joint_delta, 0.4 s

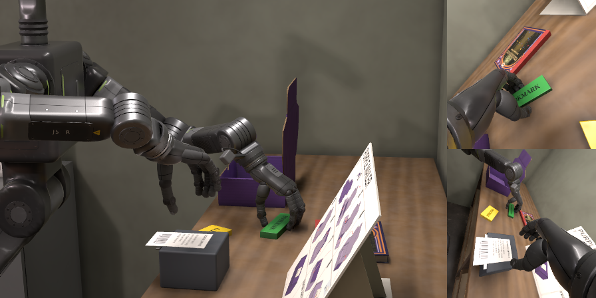R joints 54 96 -57 113 127 -47 -51, 378 -363 1017, 13 16 -98, 60 77 20, 60, tips 15 9 124, 21 84 125, 4 84 126, -12 85 122, -28 87 109. L joints 53 4 -57 77 23 -73 35, 552 -62 865, 0 0 -100, -93 35 0, 46, tips 15 -16 124, 21 -77 125, 4 -77 125, -12 -77 122, -27 -78 109. Torso joints 317. Base. Camera 513 -1616 1398, -5 97 -22, 100 5 -2

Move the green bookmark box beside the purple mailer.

R500500500500500500500501t500500500i500501500m500501500r500500500l500500500 L500500500500500500500487t500494500i500508500m500508500r500508500l500509500
